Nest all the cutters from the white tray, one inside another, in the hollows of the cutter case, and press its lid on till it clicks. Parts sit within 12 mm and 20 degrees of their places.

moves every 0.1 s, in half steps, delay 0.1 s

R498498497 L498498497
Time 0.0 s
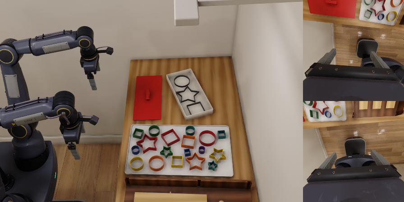C548 R412763437500600500498500400110e335715427 L418762523500600500498500400110e340710516

B500501497
B501504490
B502508481
R497500499 B503512470
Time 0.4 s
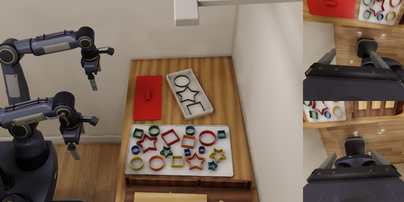C548 R412763436500600500495500400110e335715428 L421761522500600500495500400110e343710517

B503516460
L497498499 B504520450
B505523443
B507526436
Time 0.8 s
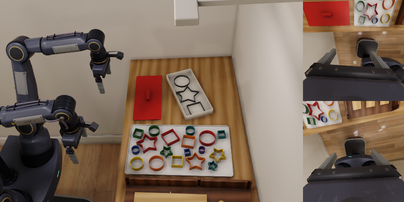C548 R413763432500600500484500401110e335715432 L431761517500600500484500401110e352710520

B508529428
B508531422
B508532419
B509534415
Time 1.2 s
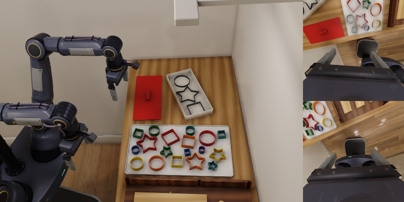C548 R414763423500600500462500408110e339715442 L451761501500600500461500408110e376710523

B509534415
B509534415
B509534415
B509532419
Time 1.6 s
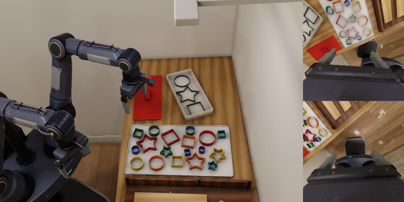C548 R412763415500600500443500418110e342715449 L466762483500600500443500418110e394710521

B508531422
B507529427
B507527432
B506524439
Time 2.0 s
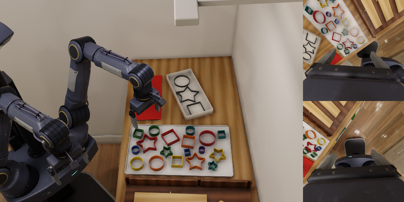C548 R409763406500600500425500434110e350715457 L477762460500600500425500434110e419710512

B505521447
B504517457
B503514466
B502510476
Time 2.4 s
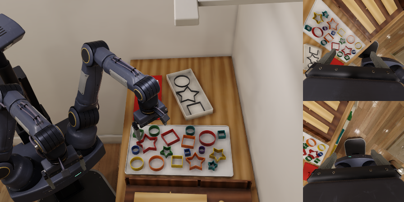C548 R406763402500600500417500444110e354715460 L480762446500600500417500445110e430710506

B501506486
hold
hold
hold
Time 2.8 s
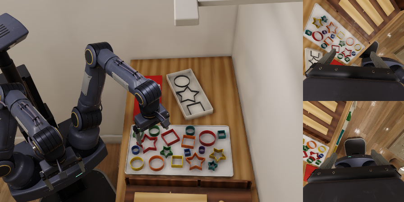C548 R405763401500600500415500447110e355715460 L481761444500600500415500447110e432710505

hold
L508512504500496500460
L516528509499488498460
L525544512499476498460
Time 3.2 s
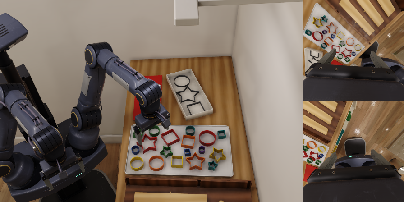C548 R405763401500600500416500447110e355715460 L482763444500600500416500445110e432710504

L532552515500468500500
L537556516500464500500
L538558517500462500460
L538554517499462498460
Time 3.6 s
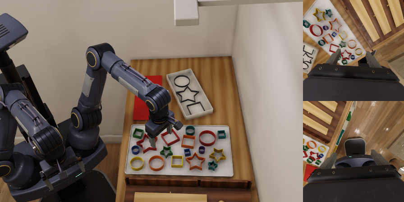C548 R406763401500600500416500447110e355715460 L490774447500600500431500427073e434711503

L538556517500460500500
L540556519500460500500
L540554516500462500500
L541552518501462497500
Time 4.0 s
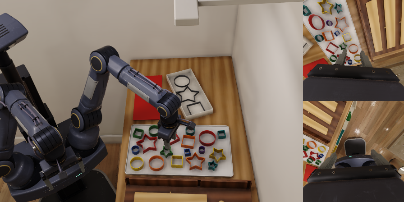C548 R406763401500600500416500447110e355715460 L498787450499600500454499411040e438712499

L541552518501462497500
L544554519499462498500
L544552519499462498500
L544550519500462500500
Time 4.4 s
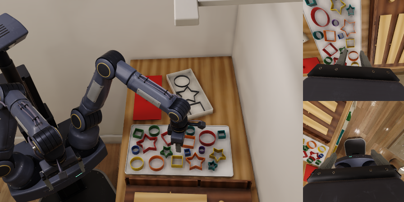C548 R405763401500600500416500447110e355715460 L508798454500600500480500402040e444714494

L542550520500462500500
L544550519499462498500
L545552520499460498500
L547548519500462500500
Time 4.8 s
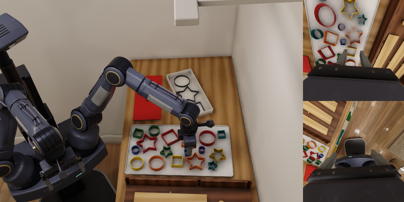C548 R405763401500600500416500447110e355715460 L517809458500600500507500400040e451719489

L547550519502462499500
L547550519501462497500
L545546520499464498500
L540538519500472500500
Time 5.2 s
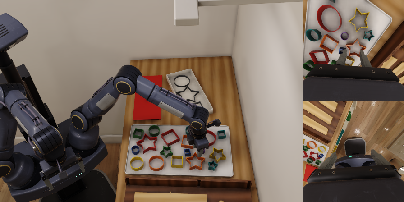C548 R405763401500600500416500447110e355715460 L529821462500600500537500407040e461728483

L528526513500484500500
L512512504499494498500
L502502503
hold
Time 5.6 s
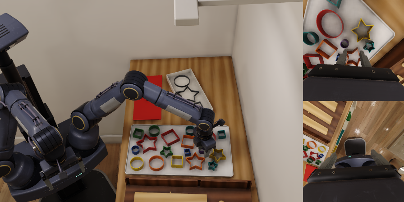C548 R405763401500600500416500447110e355715460 L533825463500600500544500410040e465731482

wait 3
L497496499
L494494499
hold
hold
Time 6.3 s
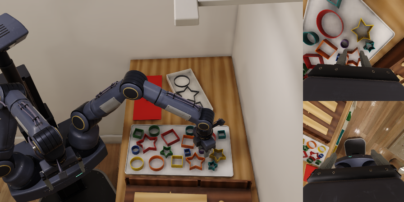C548 R405763401500600500416500447110e355715460 L532824463500600500544500410040e464731482

hold
L499506520
L498514540
L498526550
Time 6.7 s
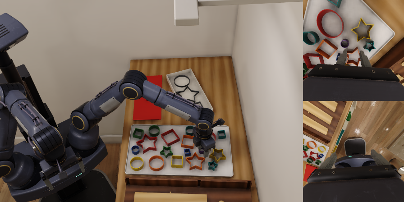C548 R405763401500600500416500447110e355715460 L532825464500600500544500410040e464731483

L498536543
L498536526
L498526511
L497514502
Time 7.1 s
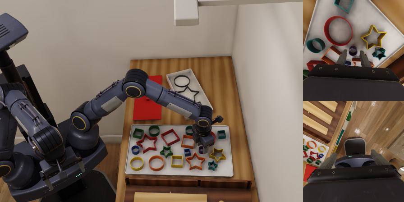C548 R405763401500600500416500447110e355715460 L533831473500600500544500410040e466732485

L497508499
hold
hold
L498496501502500499486
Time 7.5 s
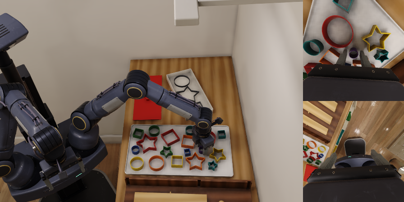C548 R405763401500600500416500447110e355715460 L533834473500600500544500410040e467733485

hold
hold
hold
L496498501500500500495
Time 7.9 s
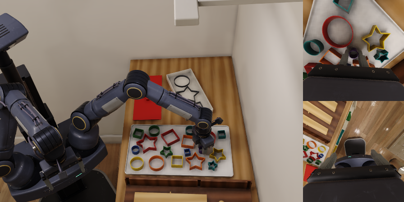C548 R405763401500600500416500447110e355715460 L533834473500600500544500410029e467733485

hold
hold
hold
L498468501
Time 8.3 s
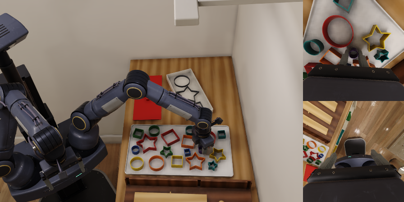C548 R405763401500600500416500447110e355715460 L533834473500600500544500410029e467733485

L499440506
L495430532
L489444566
L487462598
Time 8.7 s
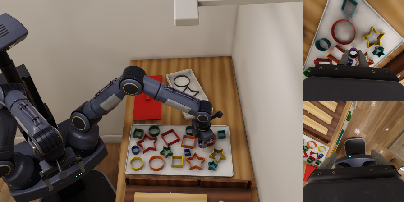C548 R405763401500600500416500447110e355715460 L532824477500600500544500410029e464730487

L486484611
L486496618
L484498619
L484496619
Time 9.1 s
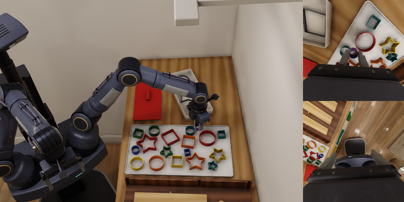C548 R405763401500600500416500447110e355715460 L530821502500600500544500410029e460726498

L484498619
L484498619
L484498619
L484498619
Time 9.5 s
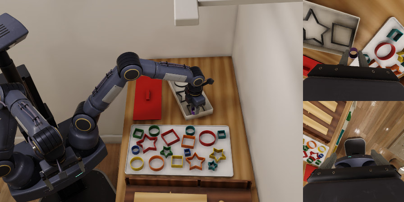C548 R405763401500600500416500447110e355715460 L527820527500600500544500410029e460727505

L484498622
L485498621
L486498618500502500500
L485498617
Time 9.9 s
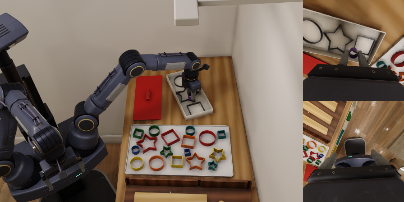C548 R405763401500600500416500447110e355715460 L525820548500600500544500410029e462730512

L485498617
L484502612
L485508599
L490516574
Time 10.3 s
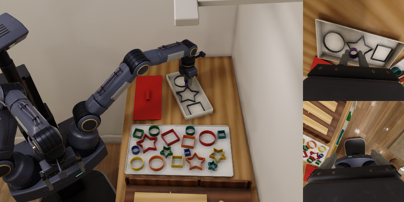C548 R405763401500600500416500447110e355715460 L523821574500600500543500410029e466740525

L495518542
L497512517
hold
hold
